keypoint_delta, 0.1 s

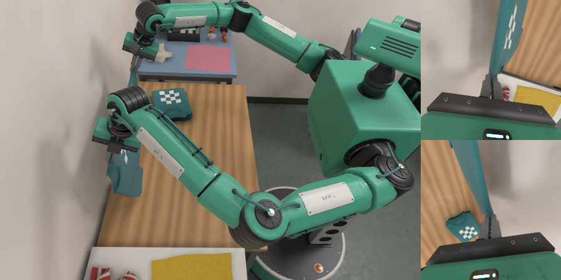R -243 620 857, -38 93 0, -93 -38 -1, 3. L -237 622 460, -38 93 0, 93 38 0, 4. Base. Camera 999, 4 76 65, 100 -5 0

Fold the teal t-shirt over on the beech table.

R500500500496498500504501500 L500500500496499499505502499 B500500500
